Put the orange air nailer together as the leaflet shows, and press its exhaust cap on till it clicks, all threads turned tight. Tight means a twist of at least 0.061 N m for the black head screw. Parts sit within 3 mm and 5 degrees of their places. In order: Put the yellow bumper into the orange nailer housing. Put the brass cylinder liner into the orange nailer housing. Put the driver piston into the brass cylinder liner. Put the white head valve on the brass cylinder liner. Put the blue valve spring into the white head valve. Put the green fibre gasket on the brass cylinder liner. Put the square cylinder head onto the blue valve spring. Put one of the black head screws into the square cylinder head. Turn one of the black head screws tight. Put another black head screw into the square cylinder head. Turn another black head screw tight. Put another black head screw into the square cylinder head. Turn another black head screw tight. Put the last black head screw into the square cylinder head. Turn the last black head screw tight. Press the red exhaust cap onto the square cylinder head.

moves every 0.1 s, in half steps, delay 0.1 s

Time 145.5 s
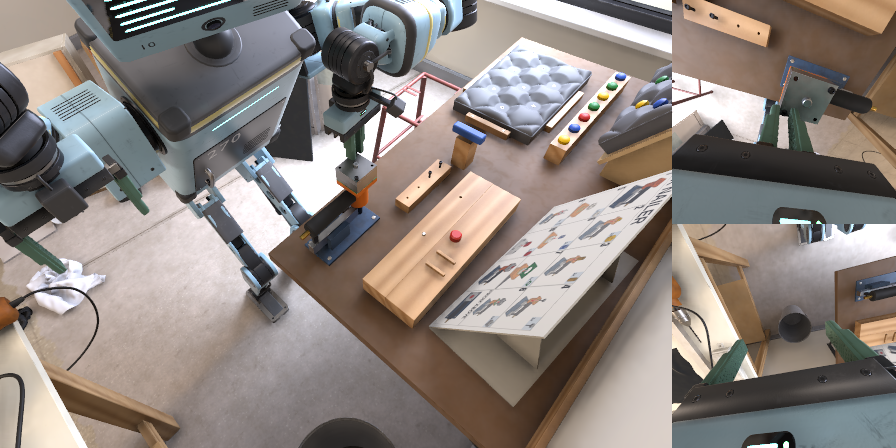C555 R412611323499600499570501572110e340570343 L497653399500600500445500417014e547609457

L500500500503394500500
L501500499503394500500e494476506
L500500500500392500500
L500500500500392500500
L501500501501392499500
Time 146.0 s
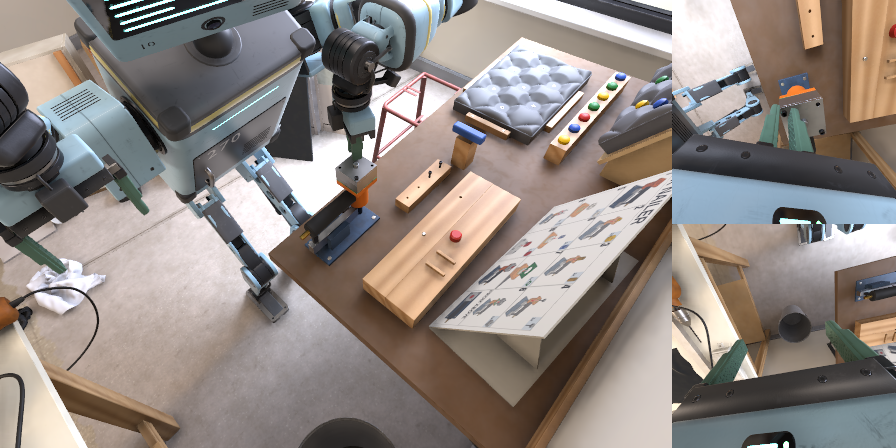C555 R412611323499600499570501572110e340570343 L497653399500600500541500409014e545602458

L500500500501394499500
L500500500500394500500
L500500500500392500500e493478507
L500500500500392500500
L500500500500394500500e489470508
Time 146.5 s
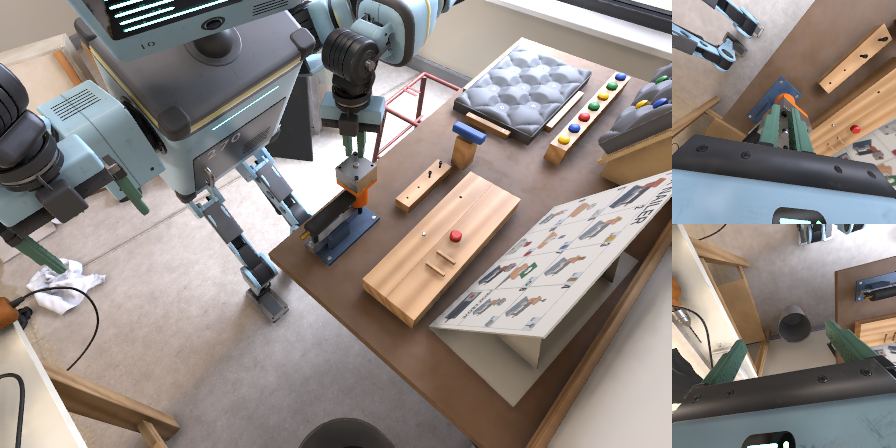C555 R412611323499600499570501572110e340570343 L497653399500600500599500486014e544597460

L500500500503394500500
L500498500501392499500
L500500500500392500500e487472507
L500500500500394500500
L500500500500394500500
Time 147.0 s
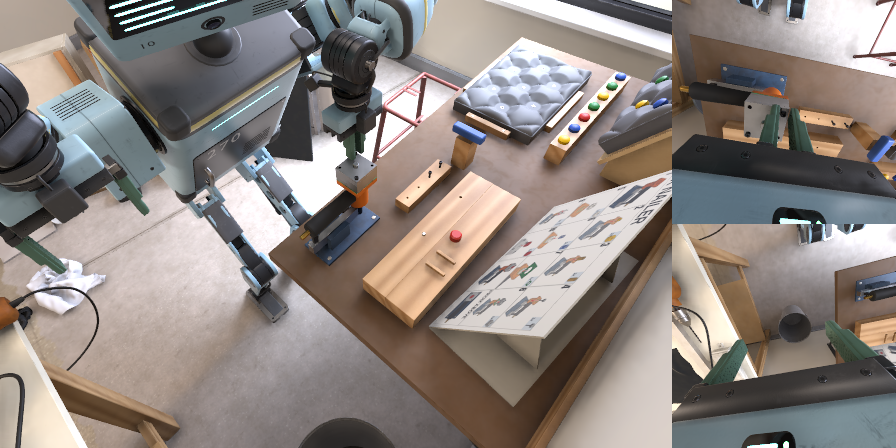C555 R412611323499600499570501572110e340570343 L497653399500600500565500576014e541590462

L500500500500394500500
L500500500500400500500
L500500500500432500500
hold
L500500500500496500500
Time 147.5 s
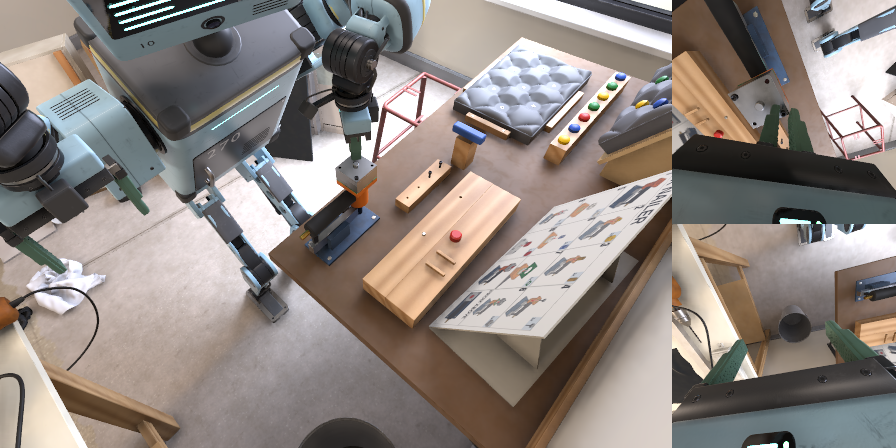C555 R412611323499600499570501572110e340570343 L497653399500600500482500598014e538584463

L500500500500500500486
hold
hold
hold
L500500503500504500500
